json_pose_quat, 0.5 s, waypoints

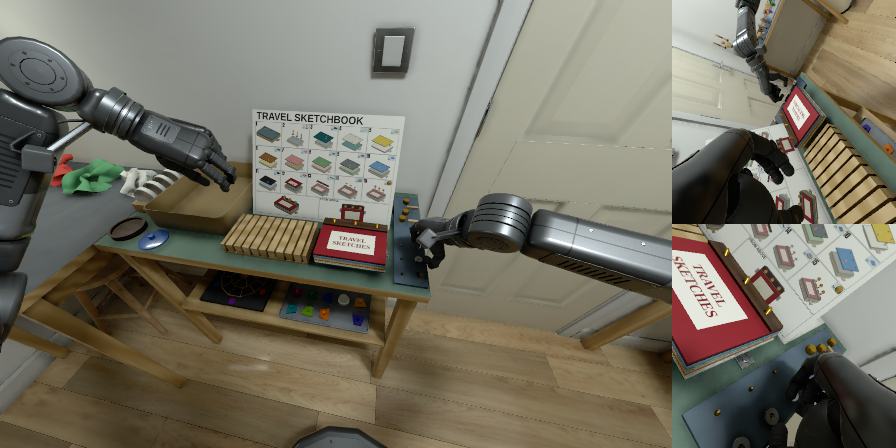R 529 -171 831, 0 0 -100, 95 31 0, 15, tips 18 26 106, 17 68 108, 6 44 75, -10 40 66, -22 39 60. L 532 272 1021, 42 -6 -90, 12 99 0, 30, tips 15 -24 124, 24 -69 125, 6 -69 125, -10 -40 66, -22 -39 59. Base. Head 4 33. Camera 173 6 1258, 73 6 -68, 7 -100 -1
{"right": {"position": [0.529, -0.171, 0.831], "rotation": [0.000, 0.588, 0.809, 0.000], "gripper": 0.015, "thumb": [0.018, 0.026, 0.106], "index": [0.017, 0.068, 0.108], "middle": [0.006, 0.044, 0.075], "ring": [-0.010, 0.040, 0.066], "little": [-0.022, 0.039, 0.060]}, "left": {"position": [0.532, 0.272, 1.021], "rotation": [0.218, 0.060, 0.974, -0.015], "gripper": 0.030, "thumb": [0.015, -0.024, 0.124], "index": [0.024, -0.069, 0.125], "middle": [0.006, -0.069, 0.125], "ring": [-0.010, -0.040, 0.066], "little": [-0.022, -0.039, 0.059]}, "base": [0.000, 0.000, 0.000], "head": [0.068, 0.571]}

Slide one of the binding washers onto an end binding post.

{"right": {"position": [0.527, -0.171, 0.805], "thumb": [0.018, 0.026, 0.107], "index": [0.017, 0.069, 0.108], "ring": [-0.009, 0.040, 0.066], "little": [-0.021, 0.039, 0.060]}, "left": {"index": [0.023, -0.069, 0.125], "ring": [-0.010, -0.040, 0.065], "little": [-0.021, -0.039, 0.059]}}
